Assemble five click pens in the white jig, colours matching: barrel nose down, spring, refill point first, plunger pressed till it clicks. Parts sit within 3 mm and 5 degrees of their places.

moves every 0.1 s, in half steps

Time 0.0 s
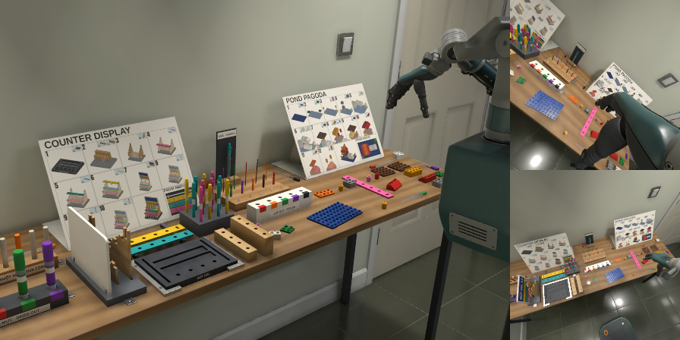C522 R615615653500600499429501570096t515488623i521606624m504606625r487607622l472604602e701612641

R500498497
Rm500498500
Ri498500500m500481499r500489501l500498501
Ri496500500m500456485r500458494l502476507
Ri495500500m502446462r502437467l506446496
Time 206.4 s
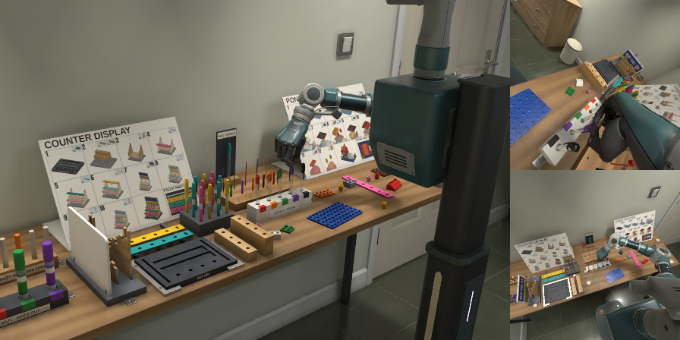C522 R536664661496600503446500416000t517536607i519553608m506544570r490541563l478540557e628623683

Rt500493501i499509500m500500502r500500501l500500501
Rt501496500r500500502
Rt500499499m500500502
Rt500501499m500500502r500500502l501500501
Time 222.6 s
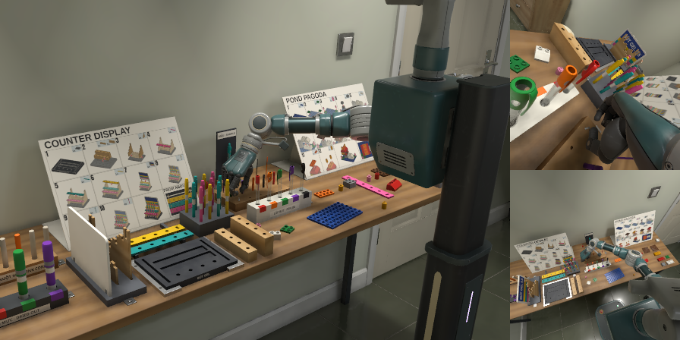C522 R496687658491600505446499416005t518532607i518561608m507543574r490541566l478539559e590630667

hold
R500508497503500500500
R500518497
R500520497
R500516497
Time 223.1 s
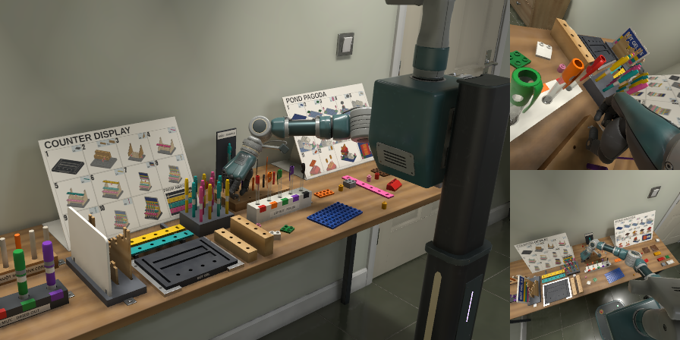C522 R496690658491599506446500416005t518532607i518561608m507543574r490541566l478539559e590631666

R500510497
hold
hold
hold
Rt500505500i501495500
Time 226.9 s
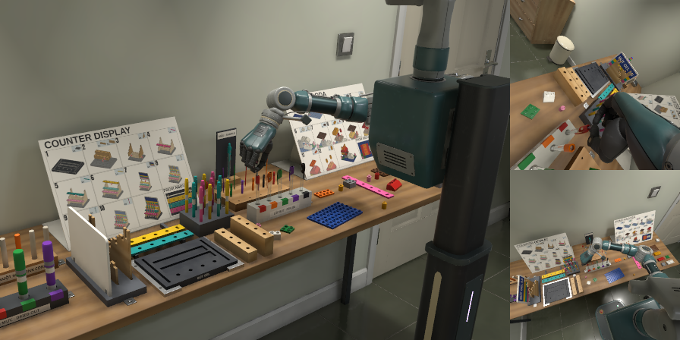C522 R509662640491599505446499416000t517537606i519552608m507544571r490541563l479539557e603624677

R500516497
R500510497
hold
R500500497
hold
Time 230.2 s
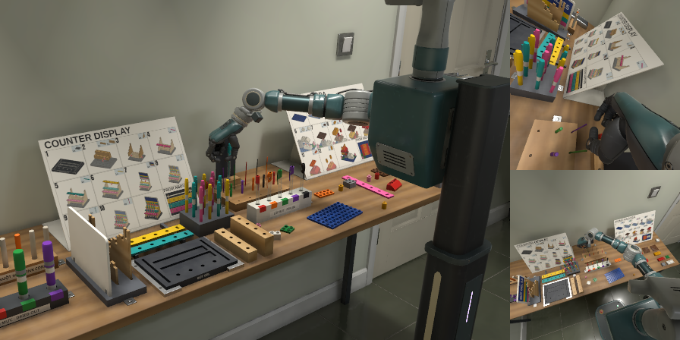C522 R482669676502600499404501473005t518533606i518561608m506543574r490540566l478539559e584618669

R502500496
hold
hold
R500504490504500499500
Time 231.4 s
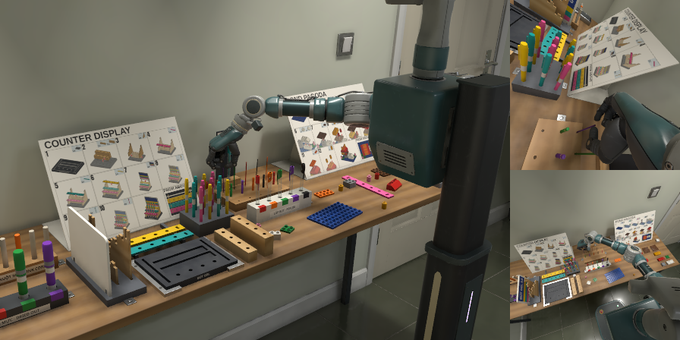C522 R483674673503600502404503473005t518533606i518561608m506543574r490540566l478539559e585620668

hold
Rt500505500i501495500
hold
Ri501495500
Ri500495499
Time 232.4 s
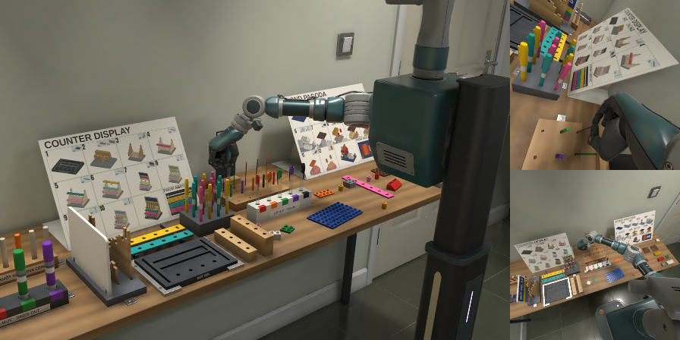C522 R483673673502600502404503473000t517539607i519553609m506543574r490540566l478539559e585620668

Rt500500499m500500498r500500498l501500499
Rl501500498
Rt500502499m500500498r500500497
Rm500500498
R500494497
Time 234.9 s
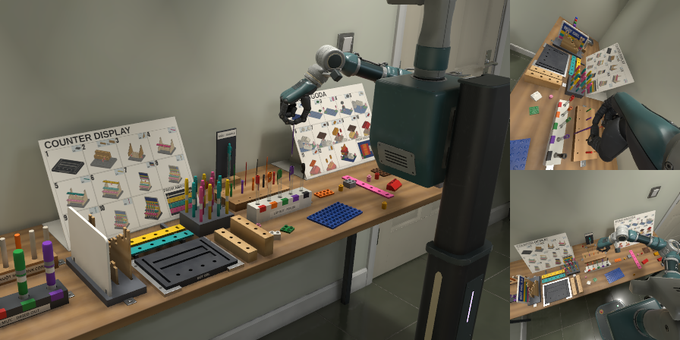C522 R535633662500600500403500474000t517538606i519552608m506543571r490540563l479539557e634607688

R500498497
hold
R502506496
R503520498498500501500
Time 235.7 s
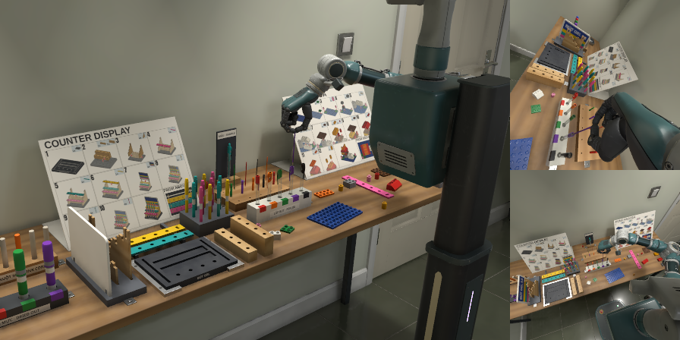C522 R536639662499600499403499474000t517538606i519552608m506543571r490540563l479539557e637610687

R498526497
R499532496
R500536497
R502538499
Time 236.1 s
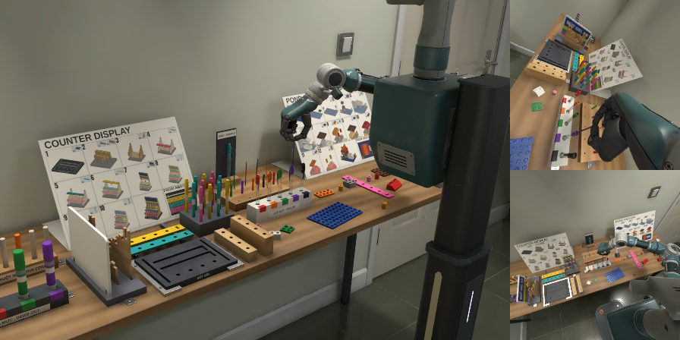C522 R536646662499600499403498474000t517538606i519552608m506543571r490540563l479539557e638614686

R500538497
R500538497
R499538496
R500538497
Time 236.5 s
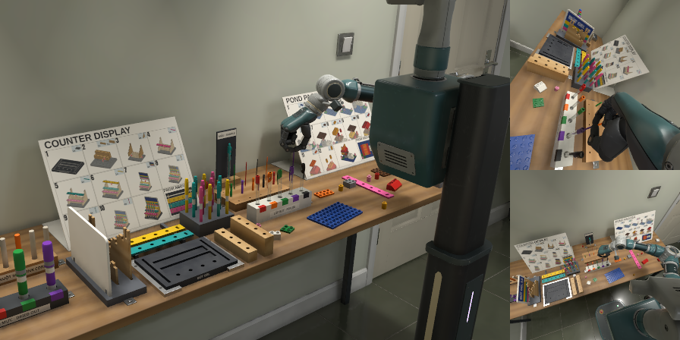C522 R536655662499600499403499474000t517538606i519552608m506543571r490540563l479539557e639617685

R502536496
R502536496
R500532497
R499524496
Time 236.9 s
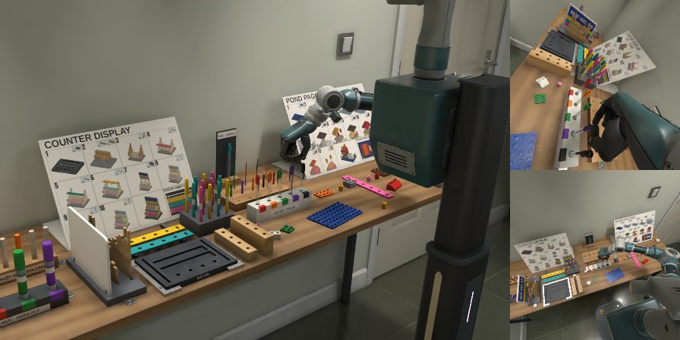C522 R537662661499600499403498474000t517538606i519552608m506543571r490540563l479539557e640621684

R499516496
Re501496502
hold
hold
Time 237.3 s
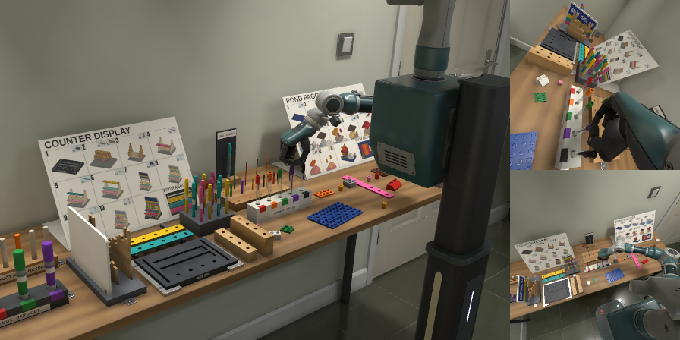C522 R537665661499600499403498474000t517538606i519552608m506543571r490540563l479539557e641621684

R500500497
hold
R498502497
R496504498
R498504497
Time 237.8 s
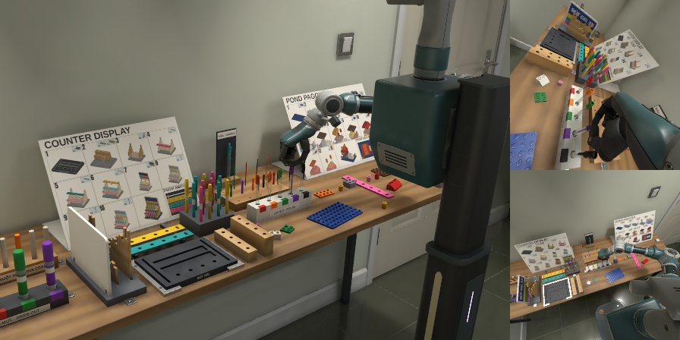C522 R536665661499600499403498474000t517538606i519552608m506543571r490540563l479539557e640621684

R500504497
R500502497
hold
hold
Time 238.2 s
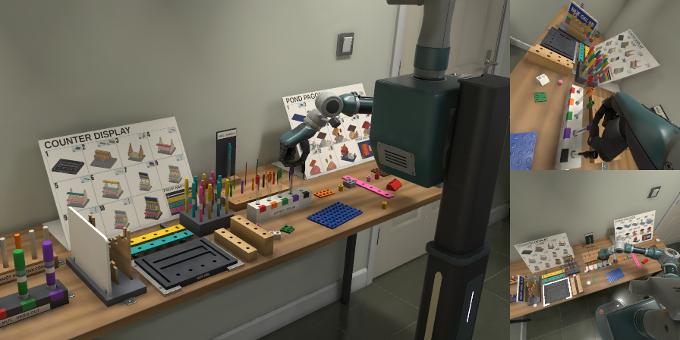C522 R536666661499600499403498474000t517538606i519552608m506543571r490540563l479539557e640621684

hold
hold
hold
Rt500501500
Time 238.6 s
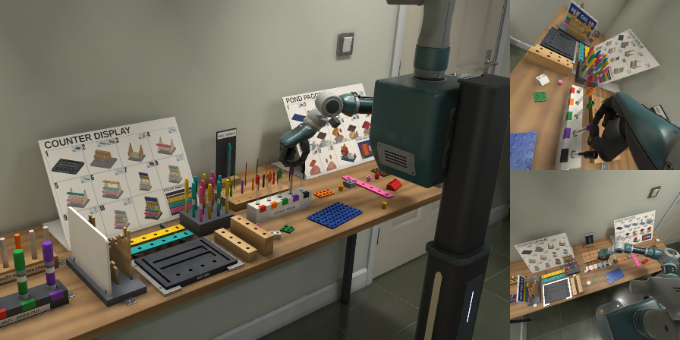C522 R536666661499600499403498474000t517538606i519552608m506543571r490540563l479539557e640621684

Rt500499500i500499500
Ri500501500
Rt500498500i500503500
Rt500497500
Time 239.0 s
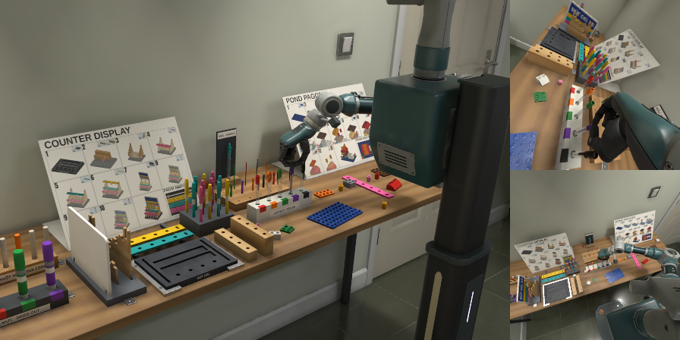C522 R536666661499600499403498474000t517537606i519552608m506543570r490540563l479539557e640621684

Rt500497500i499504501
Rt500496500i498509500m500500502r500500501l500500501
Rt500498500i498509500r500500502l500500502
Rm500500502
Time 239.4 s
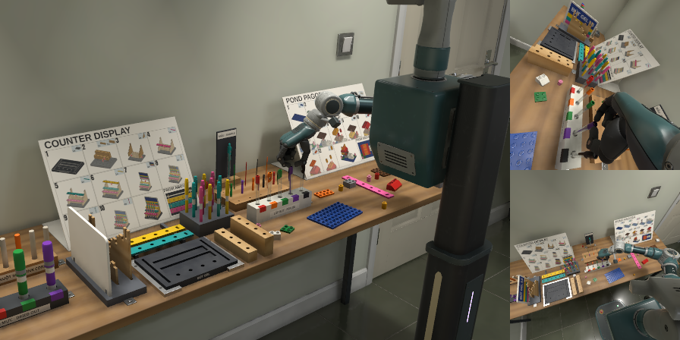C522 R536666661499600499403498474004t517533606i518561608m506543572r490540564l479539558e640621684

Ri500501500m500500502r500500502
R499490498i500499500
R496474501i500498500
R483470517
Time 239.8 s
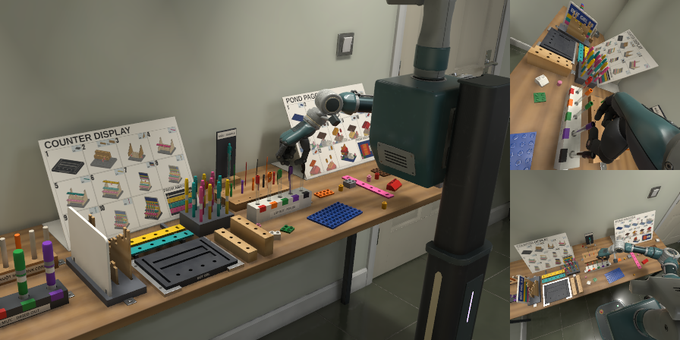C522 R536663662499600499403498474005t517533606i518562608m506543574r490540566l479539559e640621684

R464480543
R448492561500500497500
R439500570
R437504574
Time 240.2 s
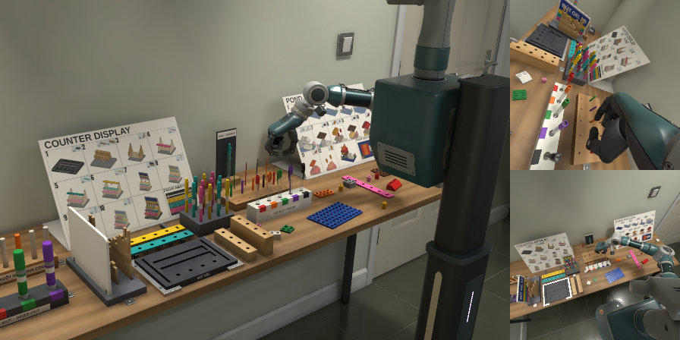C522 R526661674500600499403500474004t517533606i518561608m506543574r490540566l479539559e630619685

R438510575502500499500
R441516573
R445522568500500497500
R455526554
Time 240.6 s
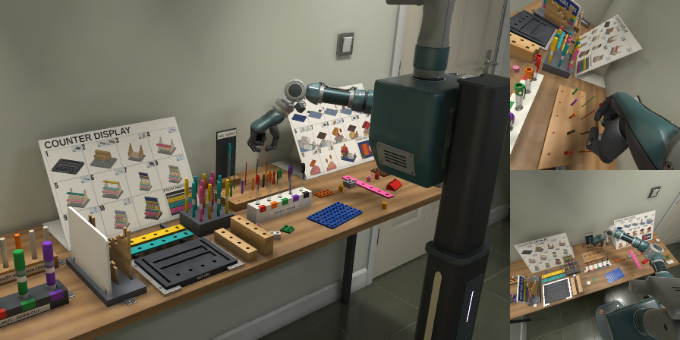C522 R513665691502600498404501474004t517533606i518561608m506543574r490540566l479539559e614619682

R468524535
R485520518
hold
hold
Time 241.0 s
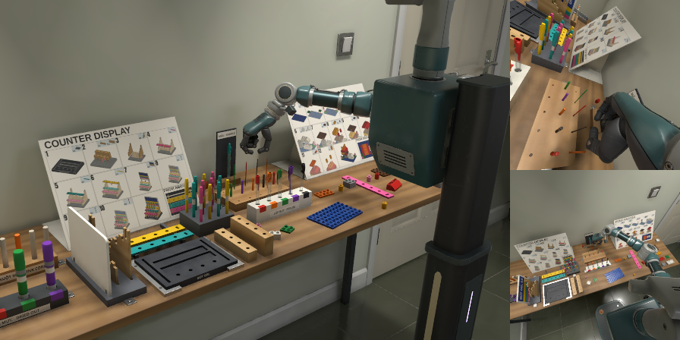C522 R508669696502600499404501474004t517533606i518561608m506543574r490540566l479539559e608620680

R500498497
hold
R501502494501500502500
R506508491501500504500e514504502
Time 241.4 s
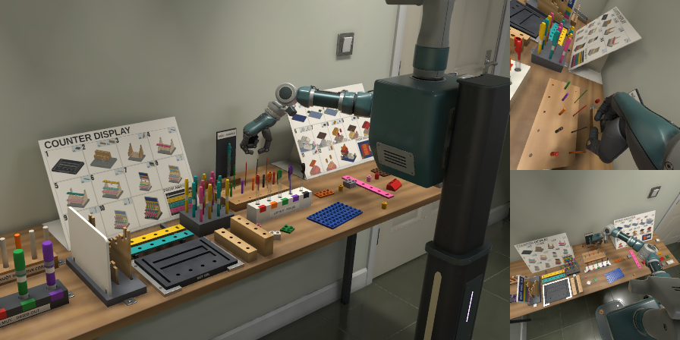C522 R508669696500600499404500474004t517533606i518561608m506543574r490540566l479539559e608620680

R509512489499500506500
R508514490499500506500
R504516492
R501516494501500502500
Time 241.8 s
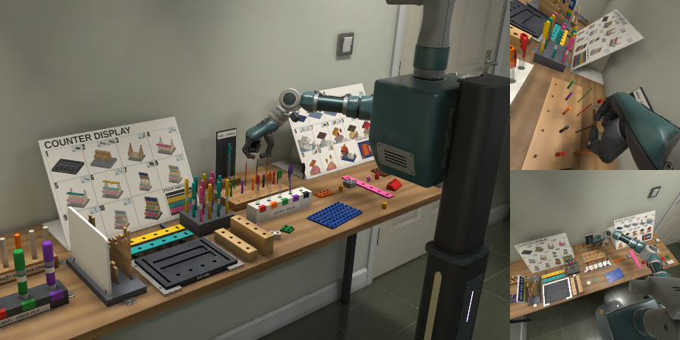C522 R510672695497600498404497474004t517533606i518561608m506543574r490540566l479539559e612622681

R499510496
hold
R500500497
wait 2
Rt500504500i500495500
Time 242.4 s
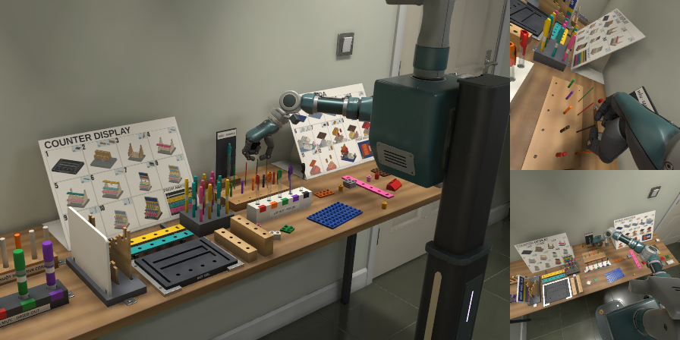C522 R510674695497600499404497474004t517533606i518561608m506543574r490540566l479539559e612623680

hold
Ri501494500
Rt500502500i501494500
Ri501494499
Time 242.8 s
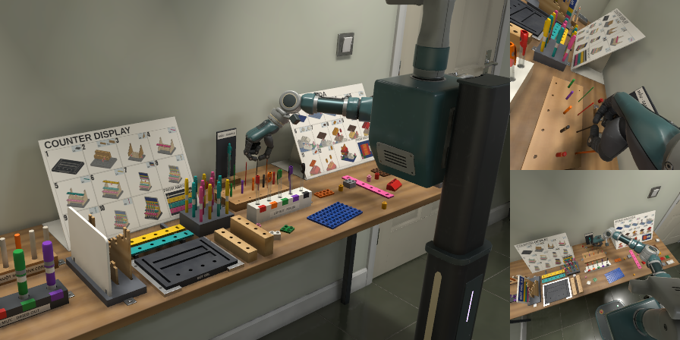C522 R510674695497600499404497474000t517537606i519554609m506543574r490540566l479539559e612623680

Rt500502500
Rt500502500
Rt500499499
Rt500500499i500498499m500500499r500500499l500500499
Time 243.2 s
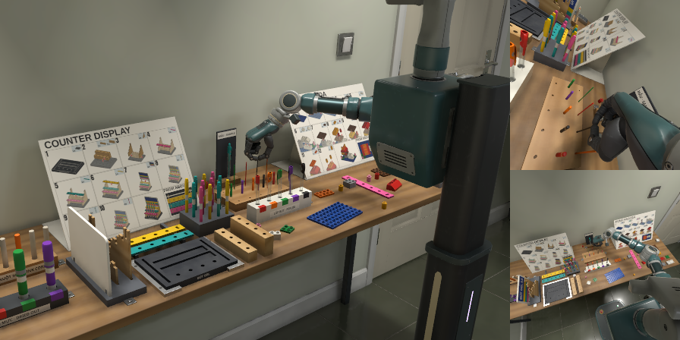C522 R510674695497600499404497474000t517538606i519552608m506543574r490540566l479539559e612623680

Rt500501499m500500498r500500498l500500498
hold
Rm500501498r500501498
hold
Rm500500499l500501499
hold
R500494497
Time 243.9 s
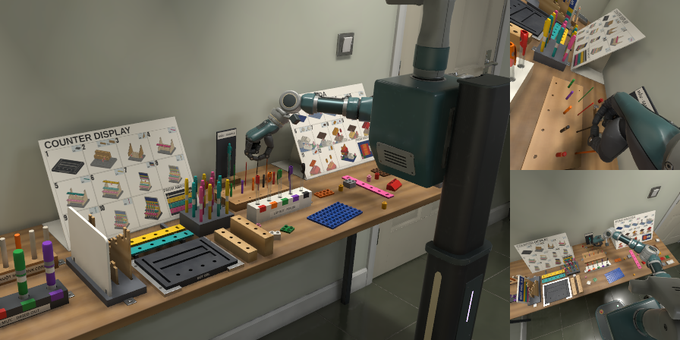C522 R510674695497600499404497474000t517538606i519551608m506544571r490541563l478540557e612623680

R500484497
R500476497
R500472497
R500468497
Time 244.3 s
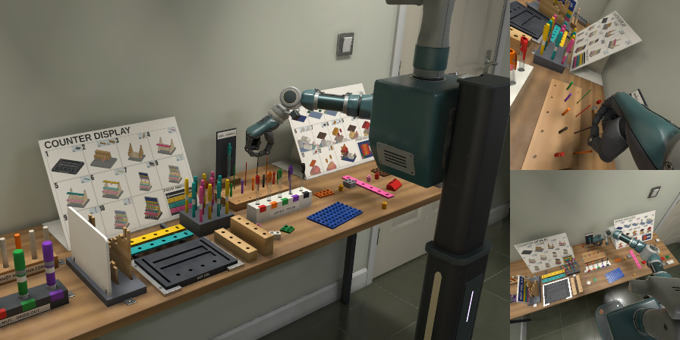C522 R510669695497600499404497474000t517538606i519551608m506544571r490541563l478540556e612621681

R500464497
R509452491
R520434483
R533424474e535468519
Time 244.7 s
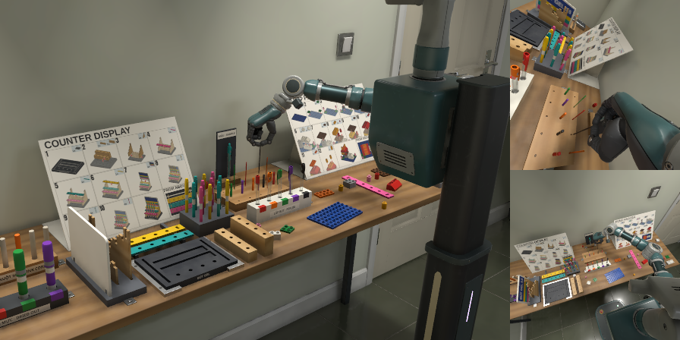C522 R512659693497600499404497474000t517538606i519551608m506544571r490541563l478540556e615617683

R545426463499500498500e545466519
R555432454500500497500
R562438449
R566446448
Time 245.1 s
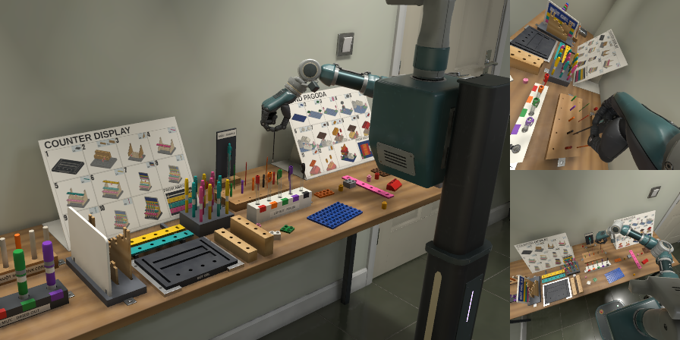C522 R523644685498600500403498474000t517538606i519551608m506544571r490541563l478540556e627611687

R568452447499500498500
R567456446499500496500
R565462447
R557474455
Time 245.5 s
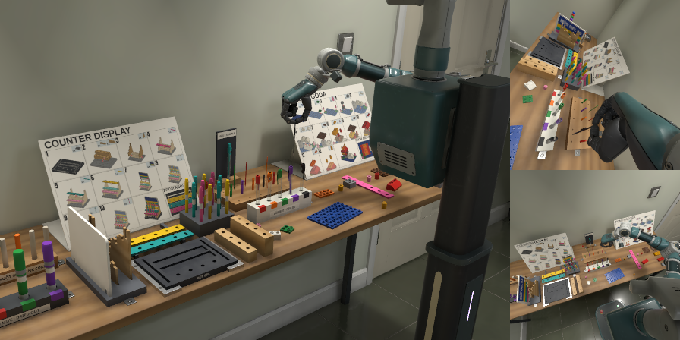C522 R538635673500600500403500474000t517538606i519551608m506544571r490541563l478540556e640608688

R542486466
R525496477e526490499
Re512494499
hold
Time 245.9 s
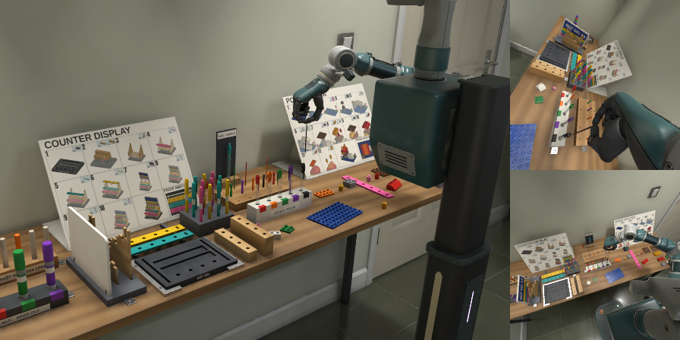C522 R545633669500600500403500474000t517538606i519551608m506544571r490541563l478540556e646606687

hold
hold
R500512497501500502500
R500524497
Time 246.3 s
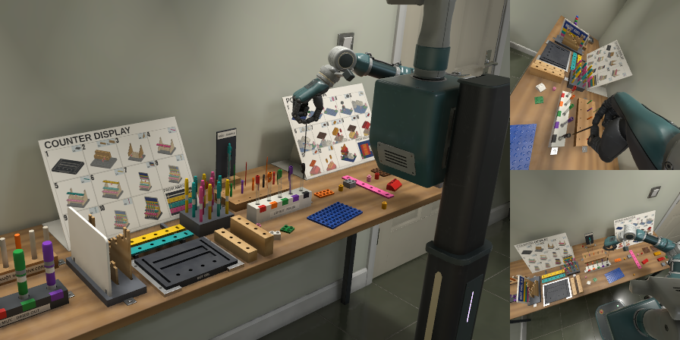C522 R545634669500600500403500474000t517538606i519551608m506544571r490541563l478540556e646607687

R499530496501500502500
R499528496501500502500
R499526496
R500524497501500502500
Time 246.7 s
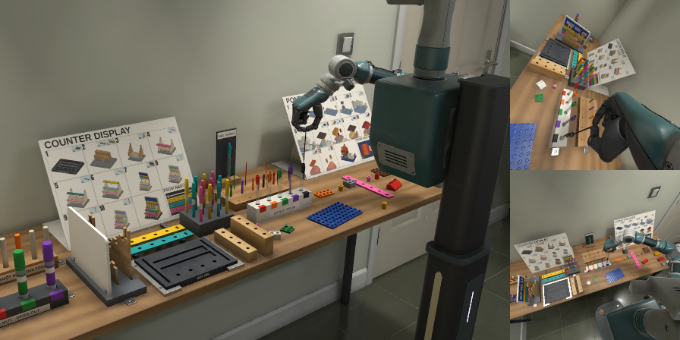C522 R545641669499600500403499474000t517538606i519551608m506544571r490541563l478540556e647609686

R500528497
R500534497
R499538498
R499536498
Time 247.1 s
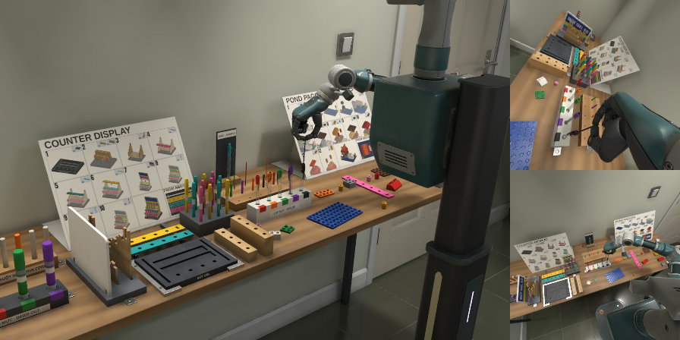C522 R545648669498600500403498474000t517538606i519551608m506544571r490541563l478540556e648613685

R499536496
R499536496
R499538496
R498536497
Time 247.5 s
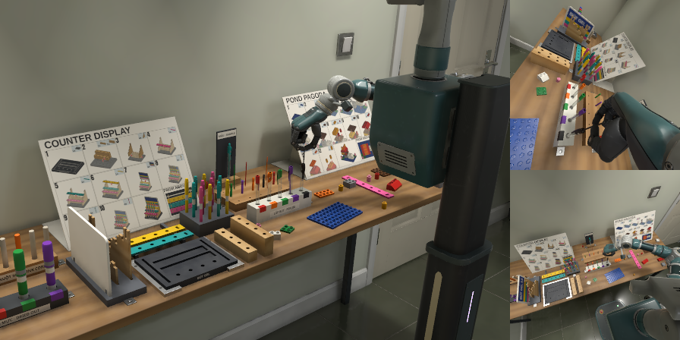C522 R545656669498600500403498474000t517538606i519551608m506544571r490541563l478540556e649616684

R499534496
R499532496
R499528496
R499520498
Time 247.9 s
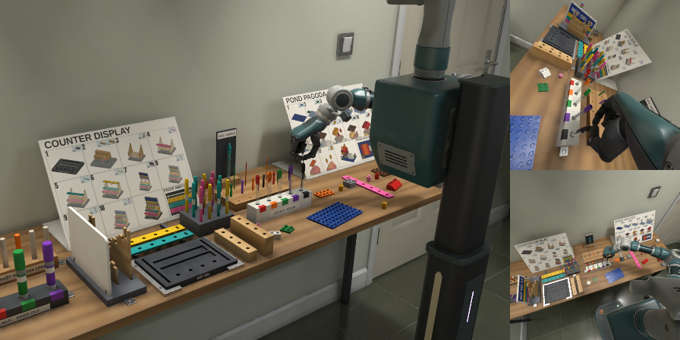C522 R544663668498600500403498474000t517538606i519551608m506544571r490541563l478540556e649619683

R499510498
hold
hold
hold
R499504496e501494502
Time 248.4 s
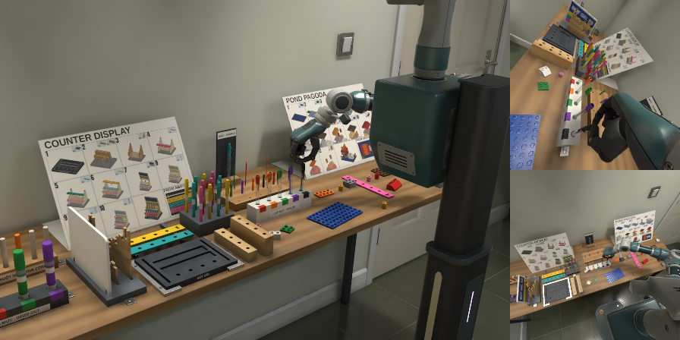C522 R544664668498600500403498474000t517538606i519551608m506544571r490541563l478540556e649620683

R499508496
R500506497
hold
hold
